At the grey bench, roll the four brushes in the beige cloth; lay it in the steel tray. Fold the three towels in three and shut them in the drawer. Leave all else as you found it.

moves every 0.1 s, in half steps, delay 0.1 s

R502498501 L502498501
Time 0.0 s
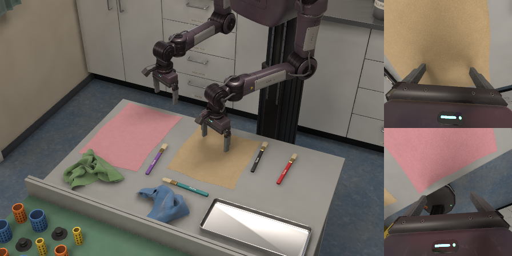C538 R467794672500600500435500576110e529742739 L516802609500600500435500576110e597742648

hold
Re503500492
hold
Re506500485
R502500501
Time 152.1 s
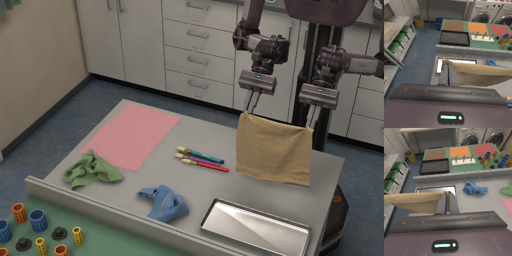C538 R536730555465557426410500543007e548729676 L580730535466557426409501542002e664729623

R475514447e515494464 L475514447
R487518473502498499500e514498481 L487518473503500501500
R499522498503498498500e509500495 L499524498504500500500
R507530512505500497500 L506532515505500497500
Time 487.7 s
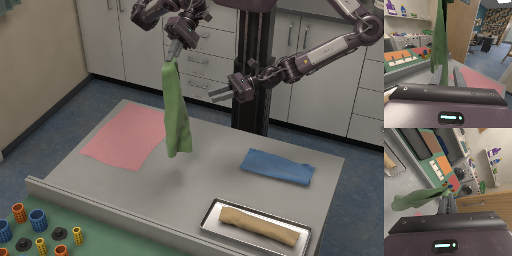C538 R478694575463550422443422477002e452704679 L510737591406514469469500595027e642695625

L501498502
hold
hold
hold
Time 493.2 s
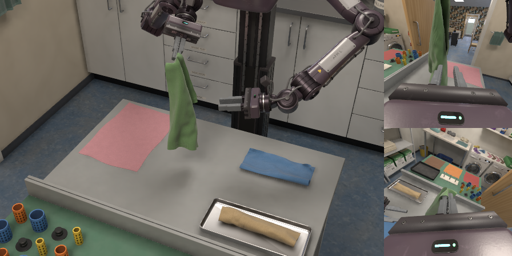C538 R482694579480551416405469504002e459716689 L517737580402514516516500599027e638687616

R505498509493506479500e499502507 L507498492500516500500
R504498507494506481500e501504511 L507498492500516500500
R504500507493506479500e504506511 L507498492500516500500
R505498509493506479500e500506512 L506496490500516500500
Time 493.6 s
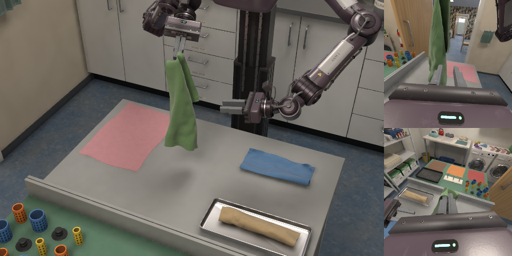C538 R484694580484549415402485510002e461717691 L519737577405514528528500596027e633686612

R503498510494506481500e502506512 L507498492499516498500
R505498509494506481500e501506513 L505498493499514498500
R501498506495504487500e498502505 L503498498500508500500
R500498504498502497500 L501498502
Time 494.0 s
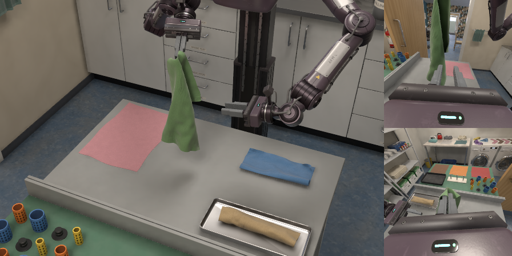C538 R485694581487547413401500515002e462719694 L520737575409514538538500592027e627684608

hold
R500498504
hold
hold
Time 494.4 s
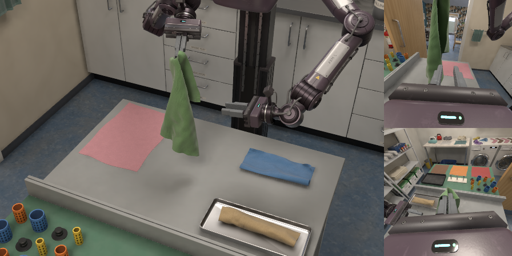C538 R485694581486547413401500515002e461719695 L520737575409514539539500592027e627684607

hold
hold
hold
hold
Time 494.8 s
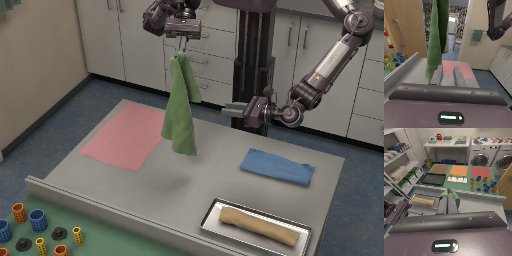C538 R485694581486547413401500515002e461719695 L520737575409514538539500592027e627684607

hold
hold
hold
hold
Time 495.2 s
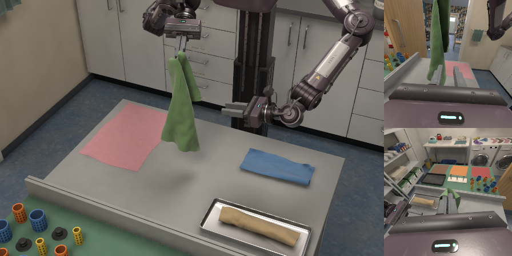C538 R485694581486547413401500515002e461719695 L520737575409514538539500592027e627684607

hold
hold
hold
hold
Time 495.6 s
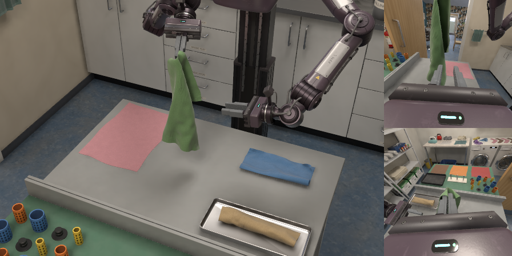C538 R485694581486547413401500515002e461719695 L520737575409514538539500592027e627684607

hold
hold
hold
hold
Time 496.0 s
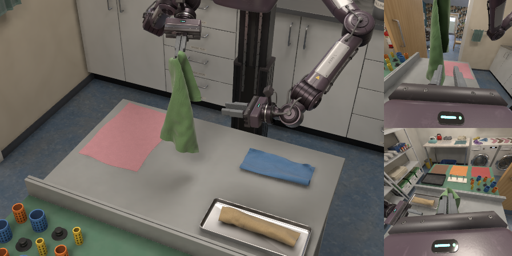C538 R485694581486547413401500515002e461719695 L520737575409514538539500592027e627684607

hold
hold
hold
hold
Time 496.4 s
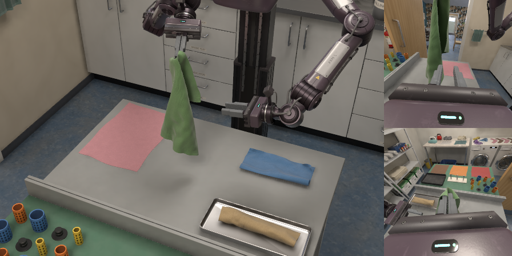C538 R485694581486547413401500515002e461719695 L520737575409514538539500592027e627684607

hold
hold
hold
hold
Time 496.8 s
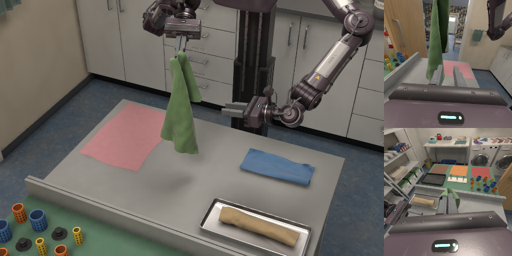C538 R485694581486547413401500515002e461719695 L520737575409514538539500592027e627684607

hold
hold
hold
hold
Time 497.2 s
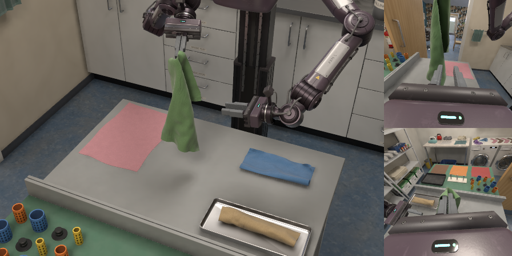C538 R485694581486547413401500515002e461719695 L520737575409514538539500592027e627684607

hold
hold
hold
hold
hold
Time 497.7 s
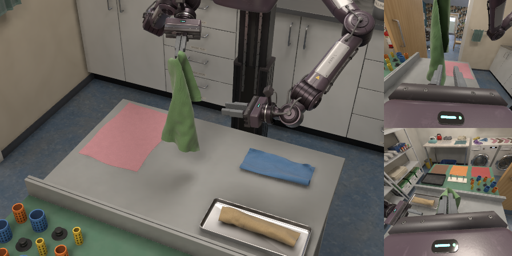C538 R485694581486547413401500515002e461719695 L520737575409514538539500592027e627684607

hold
hold
hold
hold
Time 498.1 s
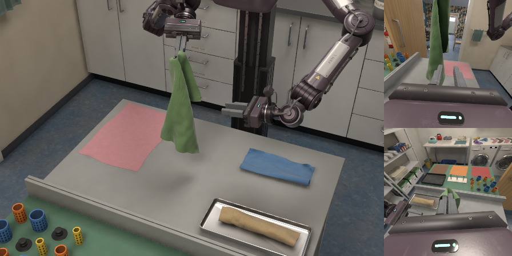C538 R485694581486547413401500515002e461719695 L520737575409514538539500592027e627684607

hold
hold
hold
L496496505
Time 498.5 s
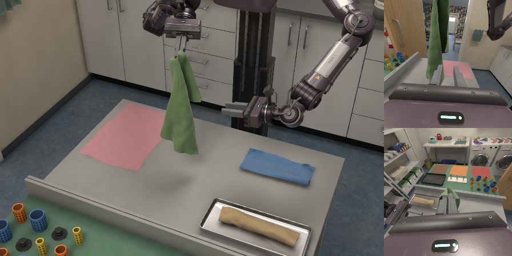C538 R485694581486547413401500515002e461719695 L520737575409514538539500592027e627684607

L478488510
L459480516500500500497
L452478520
L453478522
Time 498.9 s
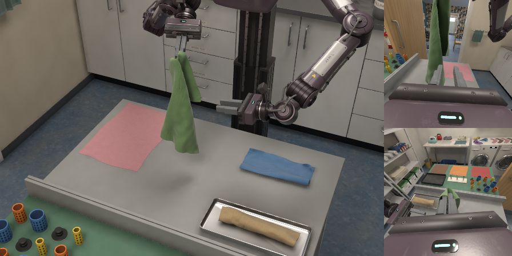C538 R485694581486547413401500515002e461719695 L514735577409514539539500592027e626684607

L460484518
L463490516
L468494516
L471498514
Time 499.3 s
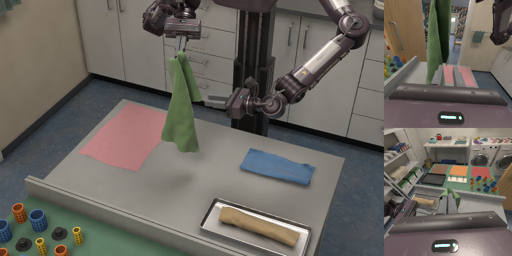C538 R485694582486547413401500515002e461719695 L505732580409514539539500592024e622685606

L473500513
L474500515
L477502513
L482502512
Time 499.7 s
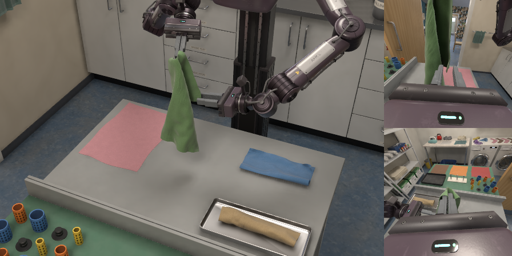C538 R484694581486547413401500515002e461719695 L500732582409514539539500592024e619687606

L491500508
L497500504
hold
hold
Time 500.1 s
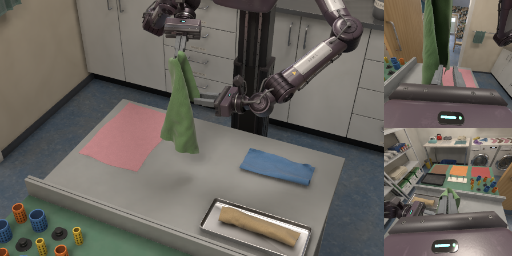C538 R484694582486547413401500515002e461719695 L498733583409514538539500592024e618688606

hold
hold
hold
hold
hold
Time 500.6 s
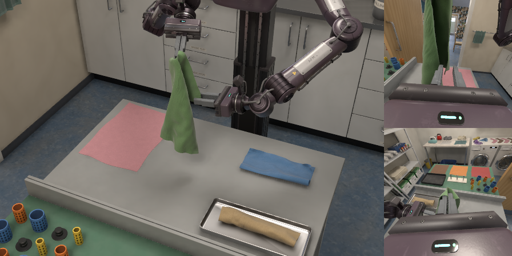C538 R484694582486547413401500515002e461719695 L498733583409514538539500592024e618688605

hold
hold
hold
hold
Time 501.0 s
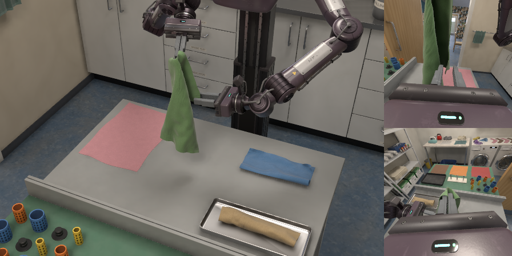C538 R485694581486547413401500515002e461719695 L498733583409514538539500592024e618688606

hold
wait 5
L499498503500500500492
hold
hold
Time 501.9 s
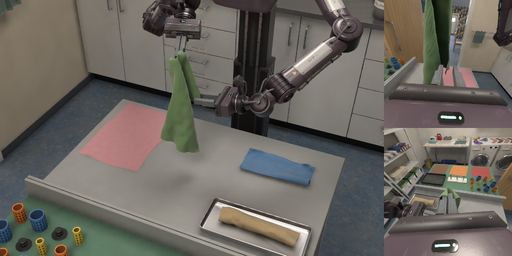C538 R485694581486547413401500515002e461719695 L498733583409514538539500592024e618688605

hold
L499498503497500499493
hold
L501498502500500500500
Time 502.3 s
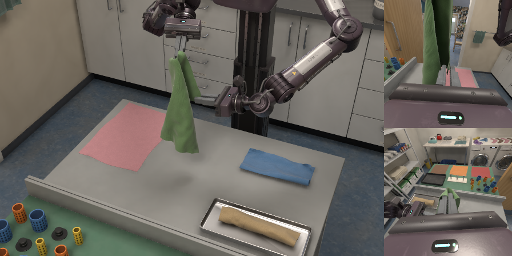C538 R484694581486547413401500515002e461719695 L498733583409514538539500592007e618687605

hold
L499498503500500500493
hold
hold
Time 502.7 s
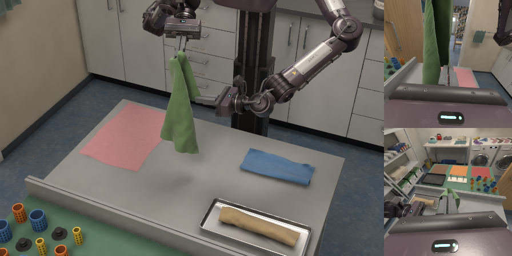C538 R485694581486547413401500515002e461719695 L498733583409514538539500592002e618687605

hold
hold
hold
hold
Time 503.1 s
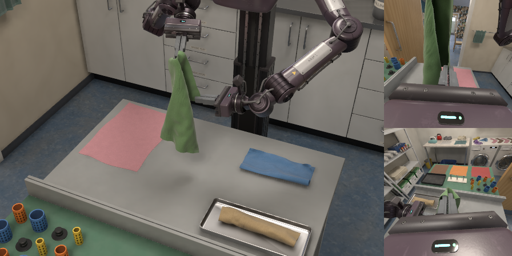C538 R484694581486547413401500515002e461719695 L498733583409514538539500592002e617687605

hold
hold
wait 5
R497502504502496508500 L502494499493496495500
R493506504506492515500 L506488494482492489500e518470492
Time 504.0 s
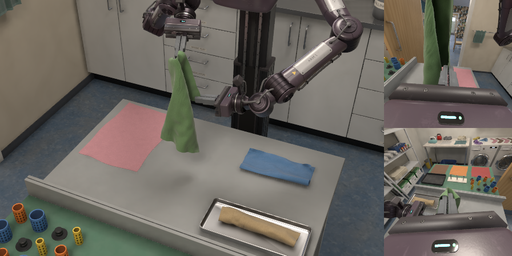C538 R484694582486547413401499515002e461719695 L498733583409515538538500592002e617687605

R491506505508492518500 L508484493479490487500
R494506506506492519500 L509486495481490486500
R493506504506492519500 L507486496481490486500
R491508505508492518500 L506486494481490486500
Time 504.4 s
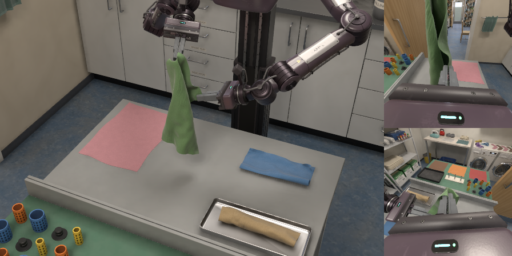C538 R483696582485550415402484508002e461719694 L499730581408529528532511594002e623681605

R491506505508490518500 L505486493482490487500
R493506504506490519500 L506486494480490488500
R493506504506492519500 L508486493479490487500
R491506505506492519500 L506486494481490486500
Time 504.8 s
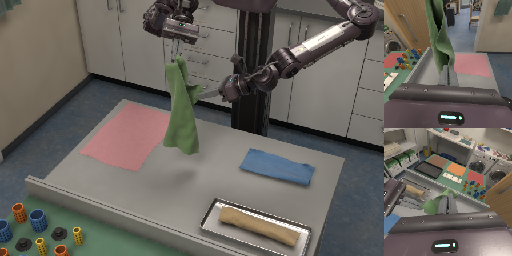C538 R481698582484552416405470500002e461718693 L501727579410541516527522594002e627676605

R493508504506490519500 L506486494481490486500
R493508504506490519500 L506486494480490488500
R491506505508492518500 L506486494480488488500
R491506505508492518500 L506486494481488486500
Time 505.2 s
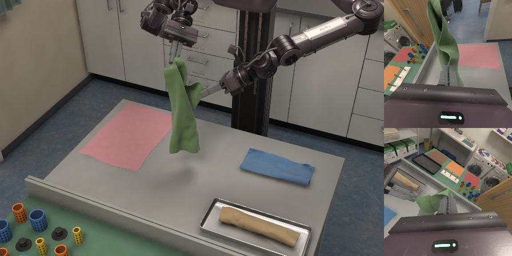C538 R480700582481554418410457492002e459717692 L502725577414551502522533592002e630672605

R494506506506492519500 L508486493481490486500
R494506506506492519500 L505486493482490487500
R491506505506490519500 L506486494482490487500
R493506504508490518500 L506486494479490487500
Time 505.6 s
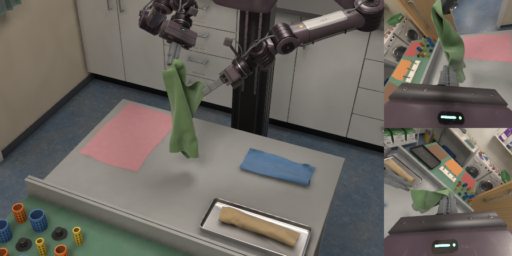C538 R478701583479555419418445484002e457715691 L504722574420559487518544588002e631669605

R493508504508492518500 L506486494479490487500
R493506504506492519500 L506486494481490486500
R491506505506490519500 L506486494482490487500
R491506505506490519500 L506486494482490487500
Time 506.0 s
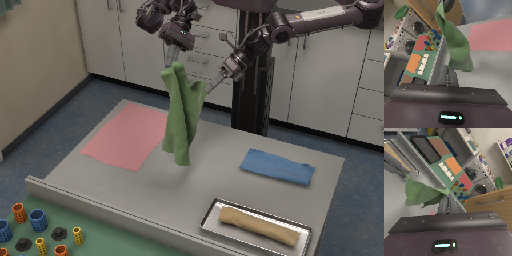C538 R477703583476556421429434475002e455713690 L505719572428564472517555582002e630666604

R494506506506492519500 L506486494479488487500
R493506504508492518500 L506486494479488487500
R493506504508492518500 L506486494481490486500e474486487
R493506504506492519500 L505486493481490486500e472486486
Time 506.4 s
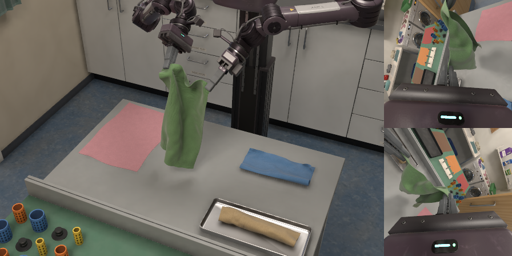C538 R475705583473557423440427467002e452711690 L507716571438565457517565574002e627665602

R493506504506490519500e476478498 L507486492480490488500e473488488
R492506507508490518500 L506488494482490487500
R494506506506490519500 L507486496481490486500
R493504504506492519500 L508484493481488486500
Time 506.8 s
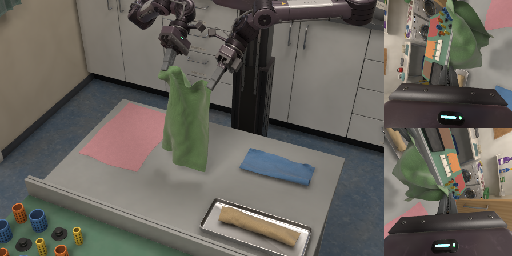C538 R473707583470557424454421459002e449708690 L508714568448564443519573565002e621662600

R493506504506492519500 L508486493481488486500
R493506504508490518500 L506486494481490486500
R493506504508490518500 L506486494479490487500
R496506505506492519500 L506486494482490487500
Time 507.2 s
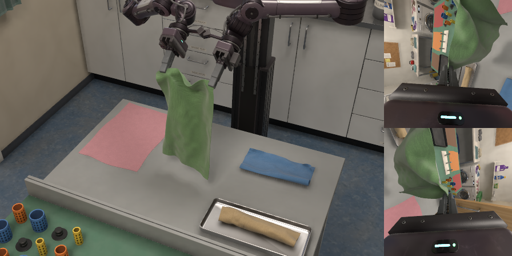C538 R472709583467556424467418453002e444704689 L509711567458560432522579557002e613660597

R497504504504496511500 L505490497489494492500
hold
hold
R505496504
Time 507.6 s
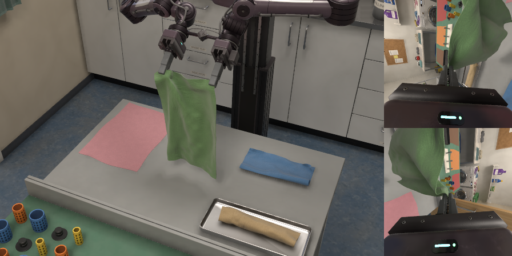C538 R471710583465556425476417449002e442701689 L510710565465556425524583551002e607660596

hold
hold
hold
hold
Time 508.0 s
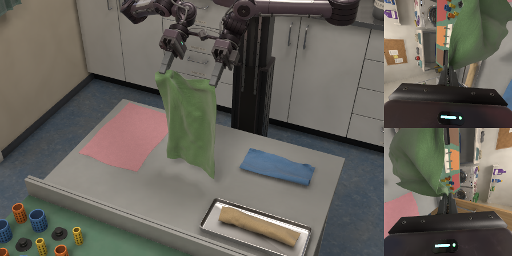C538 R471710584465556425476417449002e443702689 L510710565465556425524583551002e607660596

hold
hold
hold
R504496503 L502498503
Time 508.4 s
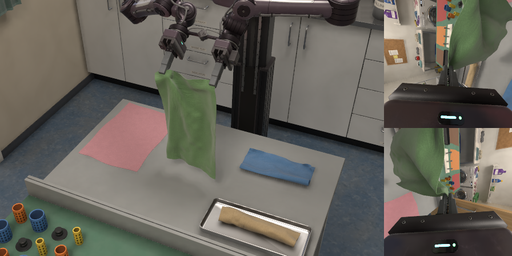C538 R471710584465556425476417449002e443702689 L510710565465556425524583551002e607660596

hold
L502498503
hold
hold
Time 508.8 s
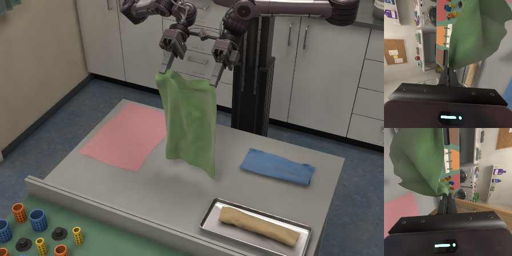C538 R471710584465556425476417449002e443702689 L510710565465556425524583551002e608660596

hold
hold
hold
hold
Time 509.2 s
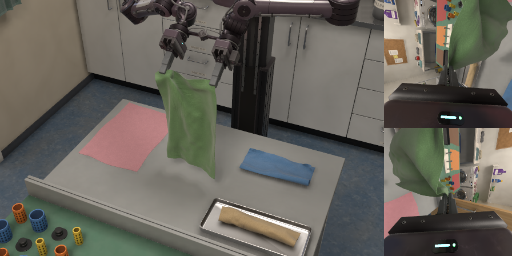C538 R471710584465556425476417449002e443702689 L510710565465556425524583551002e608660596

hold
hold
hold
hold
hold
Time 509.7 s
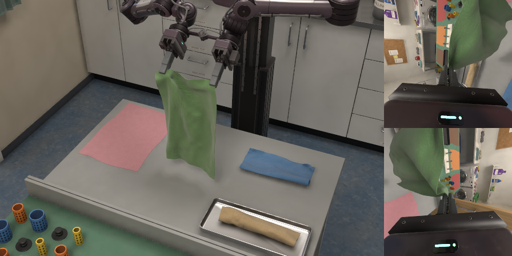C538 R471710584465556425476417449002e443702689 L510710565465556425524583551002e608660596

hold
hold
R497500499 L503500496
R494504494 L504504491
R492506493 L504506486
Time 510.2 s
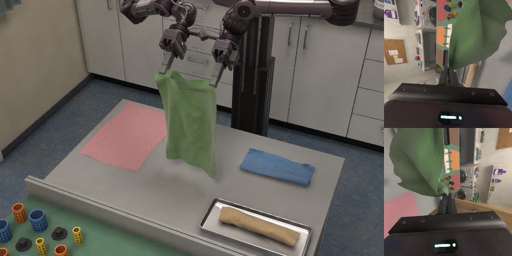C538 R471710583465556425476417449002e442701689 L510710565465556425524583551002e608660596

R492504493 L504506486
R492504493501498502500 L503506489
R492504493 L503504489
R492506493 L502504487500500500500
